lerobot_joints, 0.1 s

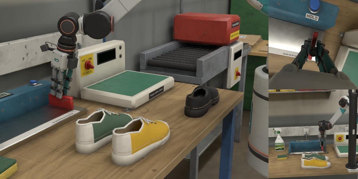R joints -27 57 130 -7 76 27, 762 337 947, 26 0 -97, 1 -100 0, 21. Torso joints 204. Camera -145 1313 1356, 49 -82 -30, -86 -52 -1
{"j1.pos": -26.8, "j2.pos": 56.8, "j3.pos": 129.8, "j4.pos": -6.6, "j5.pos": 76.5, "j6.pos": 27.0, "grip.pos": 17, "t1.pos": 204.4}

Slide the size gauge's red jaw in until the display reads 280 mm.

{"j1.pos": -28.4, "j2.pos": 58.0, "j3.pos": 128.2, "j4.pos": -7.0, "j5.pos": 76.5, "j6.pos": 28.6, "grip.pos": 10, "t1.pos": 204.5}
